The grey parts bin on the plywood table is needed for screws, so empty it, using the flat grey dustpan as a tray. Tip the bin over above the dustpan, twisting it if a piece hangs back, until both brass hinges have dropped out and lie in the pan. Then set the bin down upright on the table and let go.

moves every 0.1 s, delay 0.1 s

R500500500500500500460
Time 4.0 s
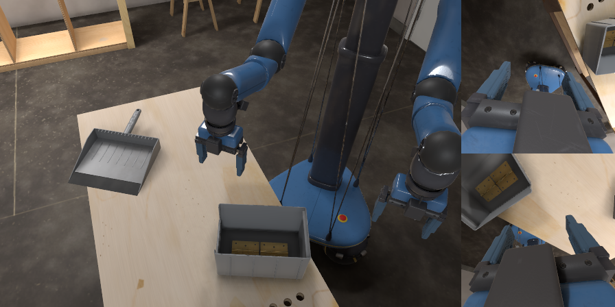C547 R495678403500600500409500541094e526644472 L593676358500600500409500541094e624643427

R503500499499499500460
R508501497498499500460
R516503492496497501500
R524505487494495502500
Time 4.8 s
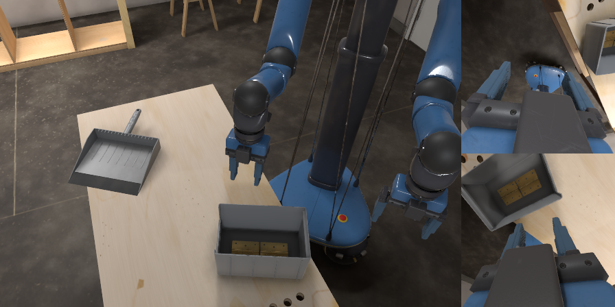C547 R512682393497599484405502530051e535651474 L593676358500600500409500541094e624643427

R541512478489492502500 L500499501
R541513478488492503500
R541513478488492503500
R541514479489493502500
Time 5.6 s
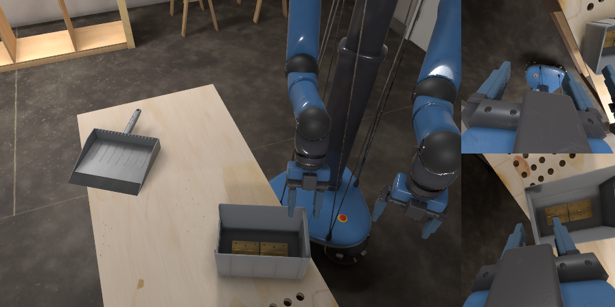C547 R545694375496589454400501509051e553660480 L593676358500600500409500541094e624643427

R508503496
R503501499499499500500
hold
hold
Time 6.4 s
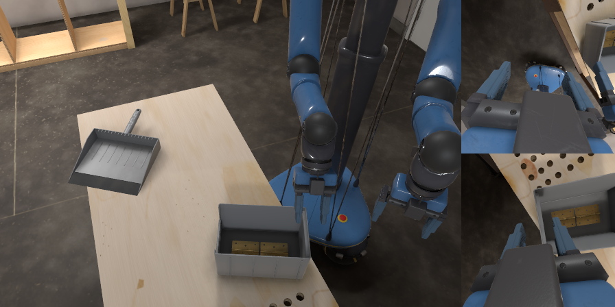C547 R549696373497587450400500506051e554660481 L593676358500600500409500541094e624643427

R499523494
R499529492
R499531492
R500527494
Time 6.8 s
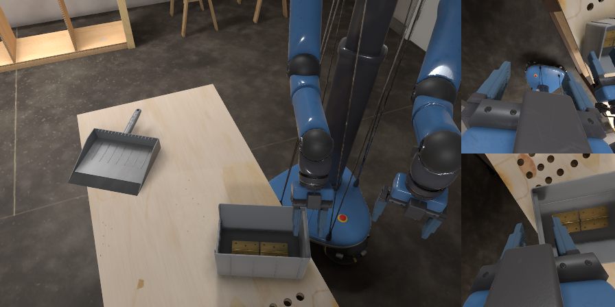C547 R549706370497587450400500506051e554659479 L593676358500600500409500541094e624643427

R500519495
R500512497
R500507499
hold
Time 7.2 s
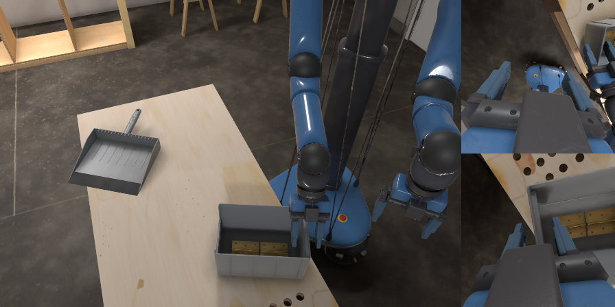C547 R549716368497587450400500506051e554656476 L593676358500600500409500541094e624643427

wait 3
R500500500500500500460
R500500500500500500460
R500499500500500500460
hold
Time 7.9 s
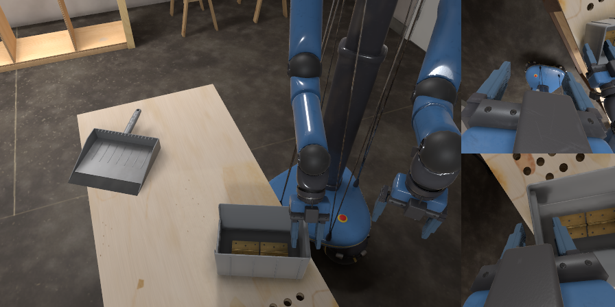C547 R549717367497587450400500506048e554656476 L593676358500600500409500541094e624643427

R500499501500500500460
hold
hold
R500500500
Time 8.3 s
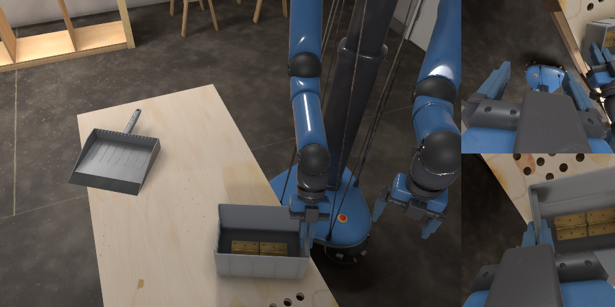C547 R549717368497587450400500506008e554656476 L593676358500600500409500541094e624643427

hold
hold
R500497500
R500490500
R500479500
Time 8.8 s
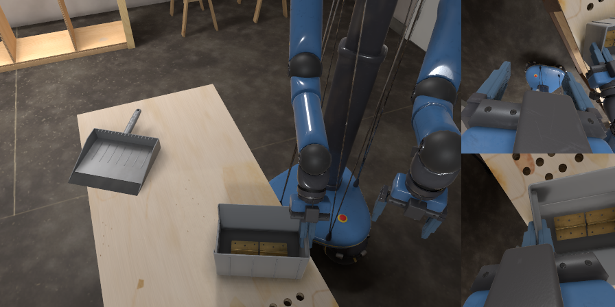C547 R548716368496587450400499506007e554656476 L593676358500600500409500541094e624643427

R499466501
R490461505499504502500
R474463514499511502500
R464470522499515500500
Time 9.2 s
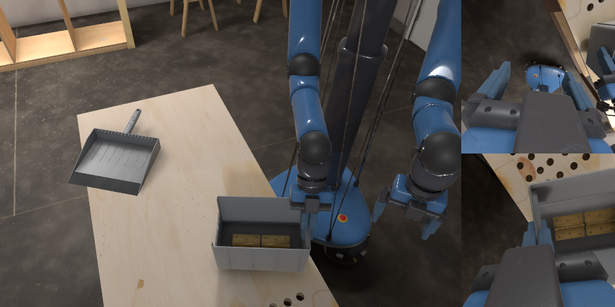C547 R547704368497587450400502509007e553657477 L593677358500600500409500541094e624643427

R459475525499516499500 L500499501
R458479526499516497500
R458480527498516496500
R459480528497515495500
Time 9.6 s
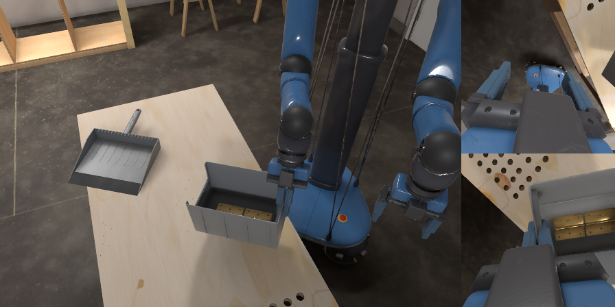C547 R530693379489587451406507533007e548663484 L593676358500600500409500541094e624643427

R460479528496515494500
R461479527496515494500
R460479526495515494500
R459480525495515494500
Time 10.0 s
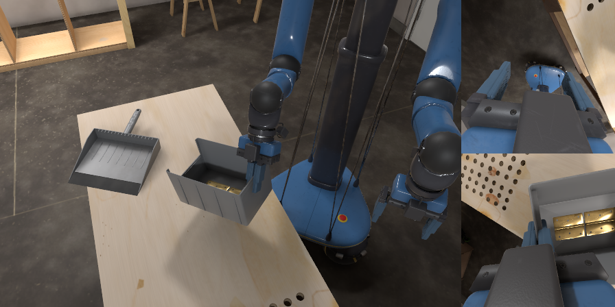C547 R512685391488585449418520553007e542667491 L593676358500600500409500541094e624643427

R458481524494515494500
R458481523494515494500
R457482523494514495500
R456482523493514495500
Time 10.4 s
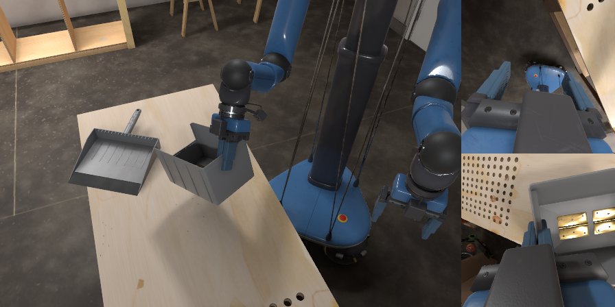C547 R496678400486582444433534566007e535668497 L593676358500600500409500541094e624643427

R456483523493515495500
R455484523493515496500
R454485522493514497500
R454486523493513497500
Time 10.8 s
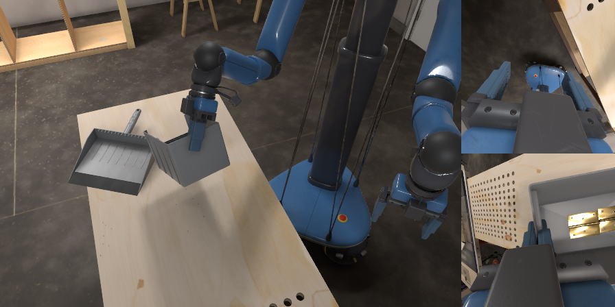C547 R476671410480576439453548574007e527668501 L593676358500600500409500541094e624643427

R454486523493514497500
R454487523493514498500
R454488523493513498500
R454488524492513498500
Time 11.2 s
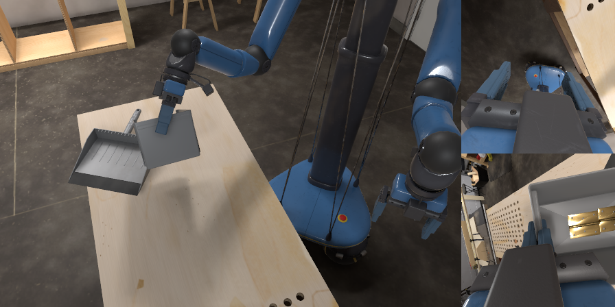C547 R452665421470569434475561575007e520667506 L593676358500600500409500541094e624643427

R454488525492513499500
R455490526493512499500
R454491526493513499500
R454490526492513500500
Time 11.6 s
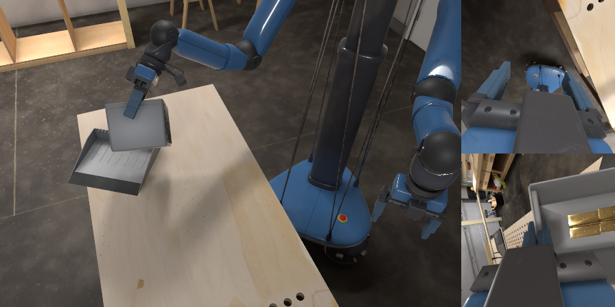C547 R434661430460562432489570570007e513665510 L593676358500600500409500541094e624643427

R455490526491514500500
R456491526491514500500
R458492524490514501500
R464492521490513502500
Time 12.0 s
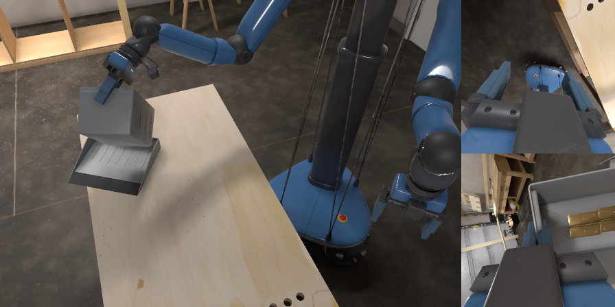C547 R410658443445551434505581559007e507663514 L592676358500600500409500541094e624643427

R472493516490511502500
R481494509491507502500
R491495503493503501500
R497496500496501501500
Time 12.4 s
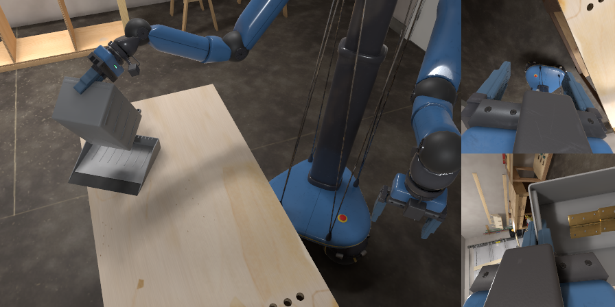C547 R396656450433539437510589545007e504662517 L592676358500600500409500541094e624643427

hold
R502497501499500500500
R502497501
hold
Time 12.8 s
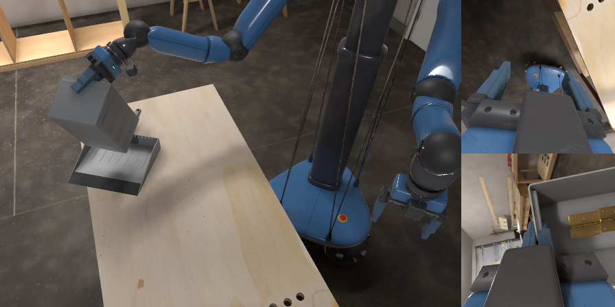C547 R395655450432537436511590541007e504662517 L593676358500600500409500541094e624643427

hold
hold
R502497500
hold
R502497501
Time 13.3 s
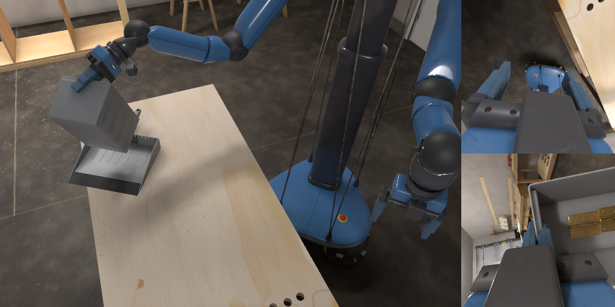C547 R395655450432537436511591541007e504662517 L592676358500600500409500541094e624643427

R502497501
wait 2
R501498500497500501500
R501498498494500502500
R500500498491500502500
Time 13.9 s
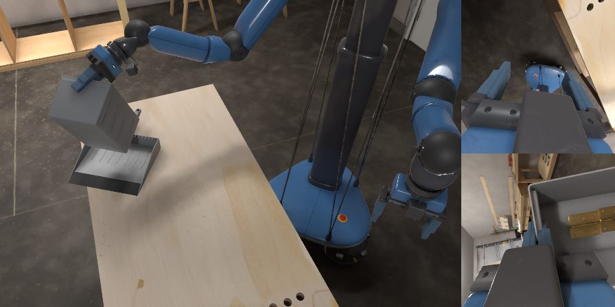C547 R396655450432535436510591540007e505662517 L592676358500600500409500541094e624643427

R501502498488500503500
R502505501485500504500
R502506504483500504500
R503508508484500503500
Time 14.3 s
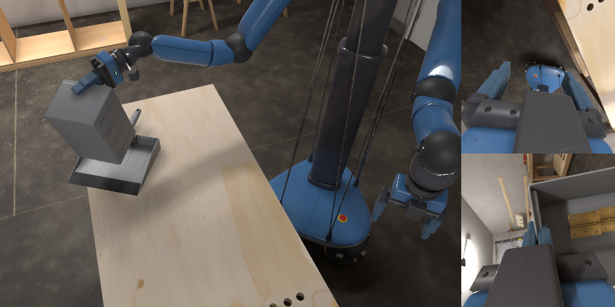C547 R396657449431519431505597522007e508665519 L593676358500600500409500541094e624643427

R504508511485500503500
R504507512487500503500
R504506513489500503500
R504504513490500502500
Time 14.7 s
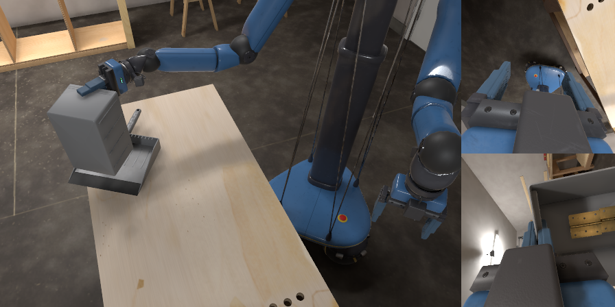C547 R396661453430500428500600500007e512669523 L592676358500600500409500541094e624643427

R504504514491500502500
R505504514491500502500
R505503515491500502500
R505504515491500502500
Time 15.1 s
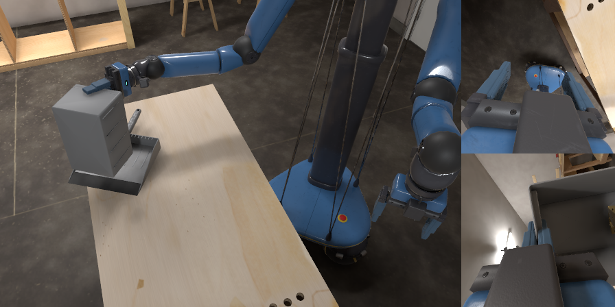C547 R398664459430488429497599487007e515671526 L592676358500600500409500541094e624643427

R505504515491500502500
R505503515492500502500
R505504515492500502500
R505505515491500503500
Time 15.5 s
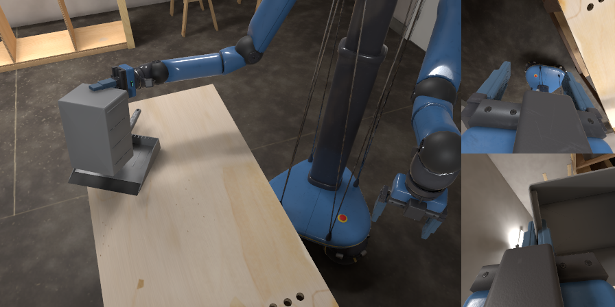C547 R400667465431478431494597476007e517672528 L593676358500600500409500541094e624643427

R504506516490500503500
R504507517490500502500
R505507517490500502500
R505508517489500502500
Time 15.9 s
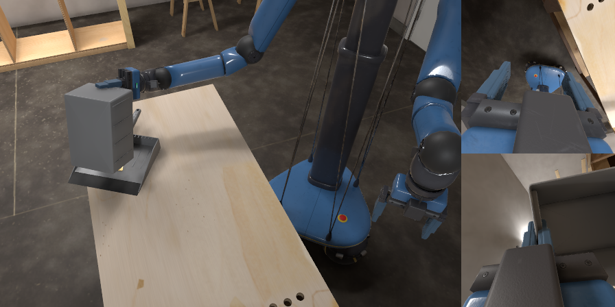C547 R401670471432468435491593464007e518673530 L593676358500600500409500541094e624643427

R505508517489500503500
R504507516490500503500
R503507513492500502500
R503505509494500501500
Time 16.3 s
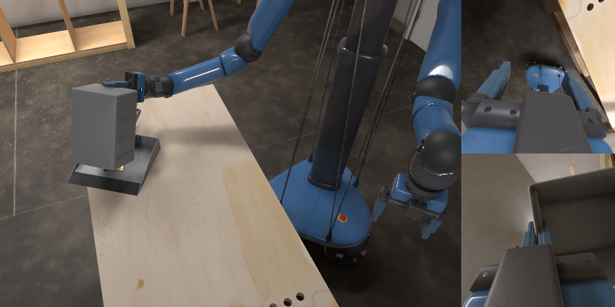C547 R403674480433455441487585449007e515672531 L593676358500600500409500541094e624643427

R502502506495500501500
hold
R501498501
hold
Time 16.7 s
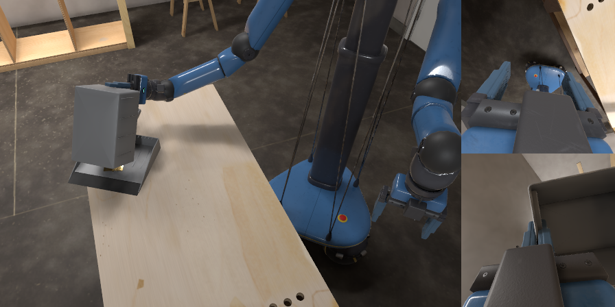C547 R404677483434451444486582445007e514671531 L593676358500600500409500541094e624643427

hold
R500495498501500500500
R500491495503500499500
R499485491507500498500
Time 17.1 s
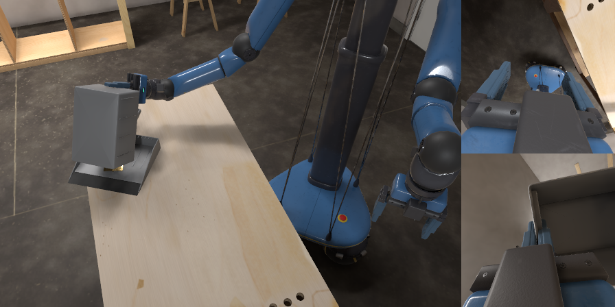C547 R404676482433453442486584447007e514671531 L593676358500600500409500541094e624643427

R499480489511499498500
R499477490512499497500
R499476491512500497500
R499478493511500498500
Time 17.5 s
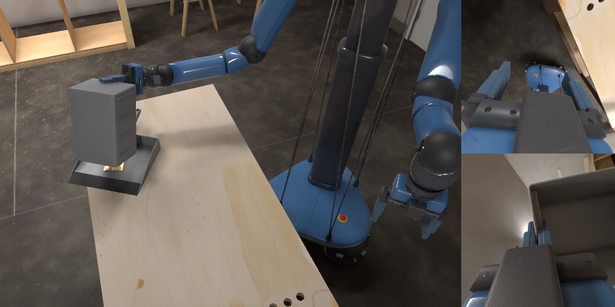C547 R403668477432468434492593464007e520674532 L593676358500600500409500541094e624643427

R500481494510500498500
R501484494510499498500
R504485492510497498500
R508486490511495498500
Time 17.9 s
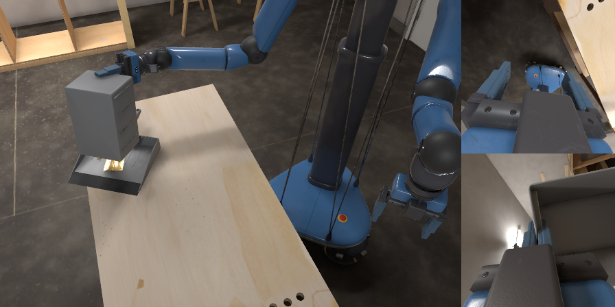C547 R403661474431482430495598480007e521675532 L593676358500600500409500541094e624643427

R513489487513493498500
R519491483513491499500
R525491480512490499500
R530492478512489499500
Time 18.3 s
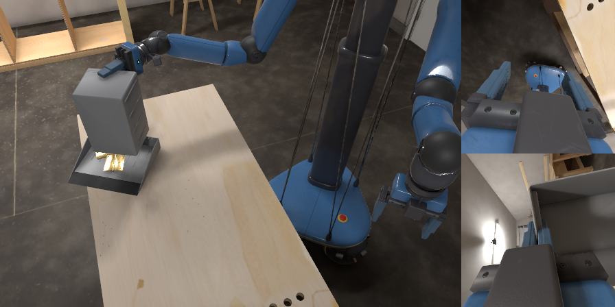C547 R409657467441503420500600504007e520674532 L593676358500600500409500541094e624643427

R535494475512487500500
R539495473511487501500
R542495472511487502500
R545497472511487502500
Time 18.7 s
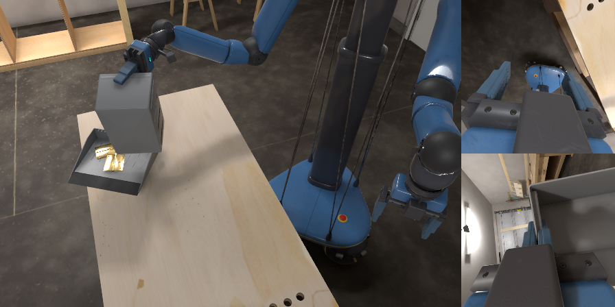C547 R425655456456520412498597524007e521674529 L593676358500600500409500541094e624643427

R547498471511487502500
R547499471510487503500
R547500471509487503500
R547502472509488503500
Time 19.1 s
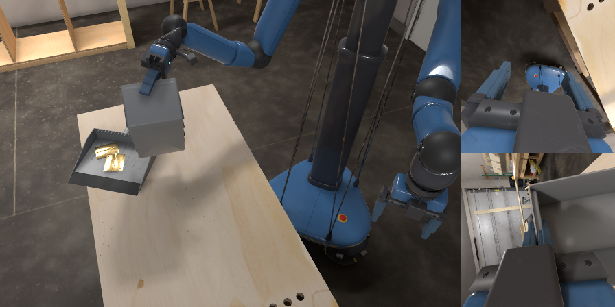C547 R445655443472535411489591539007e524675525 L593676358500600500409500541094e624643427

R547502472509489504500
R547503472509488505500
R547504473509488505500
R546504474510488505500
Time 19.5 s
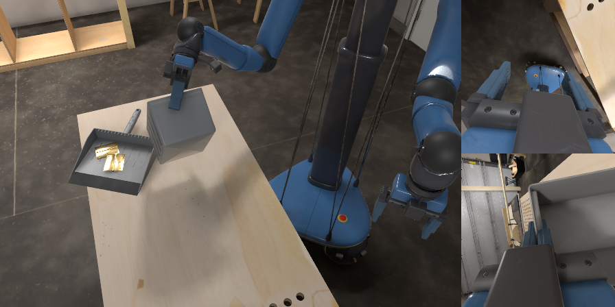C547 R464657432484546413477584549007e528675520 L593676358500600500409500541094e624643427

R546506474510488505500
R546507474509488506500
R546509475509488507500
R545510476509487508500
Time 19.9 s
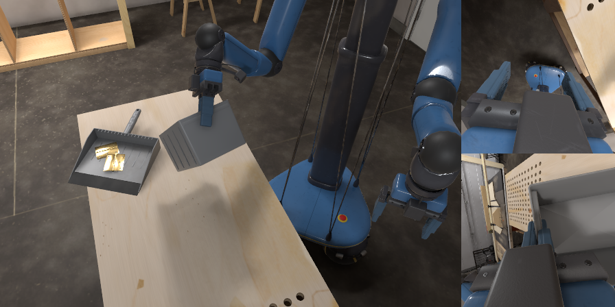C547 R487660418496560420458572556007e531674513 L593676358500600500409500541094e624643427

R544511475509487508500
R543512475509487508500
R541514476509487509500
R539514476508487510500
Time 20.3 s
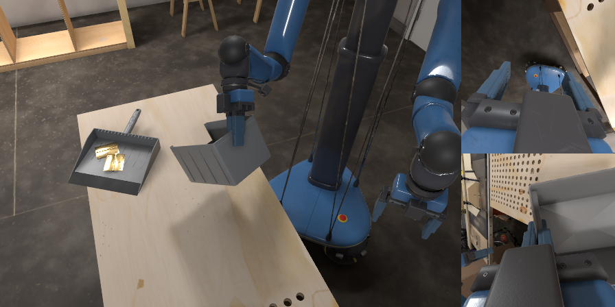C547 R506666407502570429439557554007e536673505 L593676358500600500409500541094e624643427

R538515475508487510500
R536516475507487510500
R534517475507488511500
R532518474506488511500
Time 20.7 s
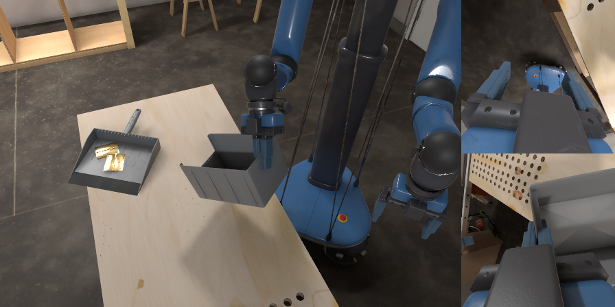C547 R522674395504579438420540546007e541670497 L593676358500600500409500541094e624643427

R531519474505487511500
R528520475505487512500
R525521476505488513500
R523523476504487512500
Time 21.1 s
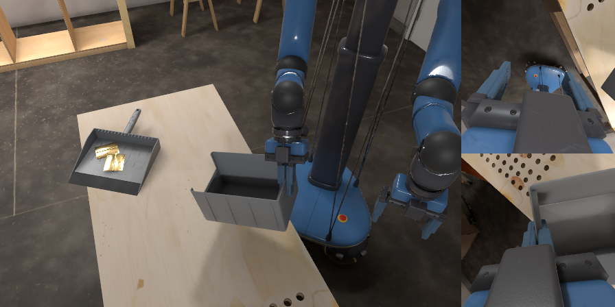C547 R536684383501584445407521531007e547666489 L593676358500600500409500541094e624643427

R522526475503487512500
R521531475502488511500
R520535477501489510500
R514539485501492507500
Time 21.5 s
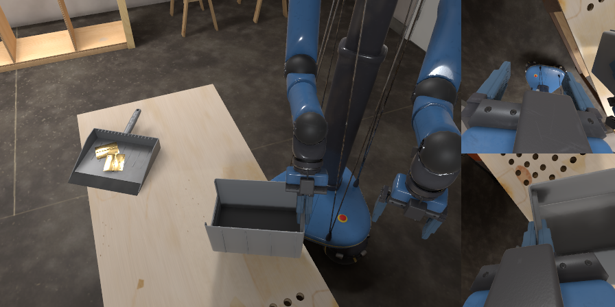C547 R546698371498586449401504512007e552660481 L593676358500600500409500541094e624643427

R507539493
R502531498500499501500
R499520501
R498511502
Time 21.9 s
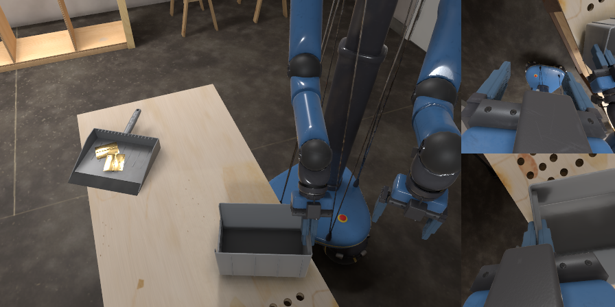C547 R549714367498586449400501505007e554657477 L593676358500600500409500541094e624643427

R500506502
R500503501
hold
hold
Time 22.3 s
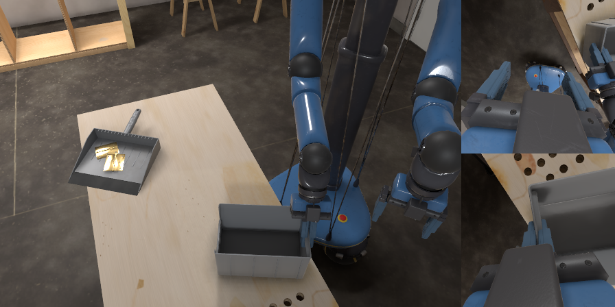C547 R549716368496586450400499505007e554657477 L593676358500600500409500541094e624643427

hold
R499500500501501498540
R500500500501500498540
R500500501500500499540
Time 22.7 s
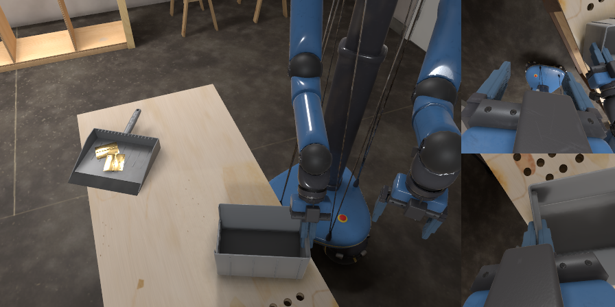C547 R549716367496587450400499506007e554656476 L593676358500600500409500541094e624643427

R500501501500500499540
R500500500500500499540
R500499500500500499528
hold
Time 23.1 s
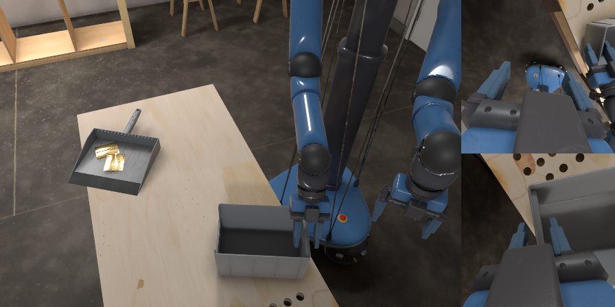C547 R549716368497587450400500506047e554656476 L593676358500600500409500541094e624643427

R500499500500500500500
hold
R501495502
R501488504
R501478506
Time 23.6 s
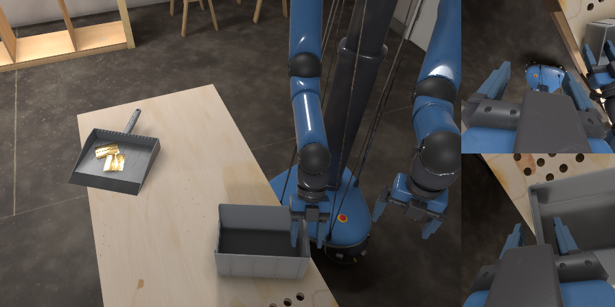C547 R549715368497587450400500506054e554657477 L593676358500600500409500541094e624643427

R500469509
R500460511
R501455512
R501458511
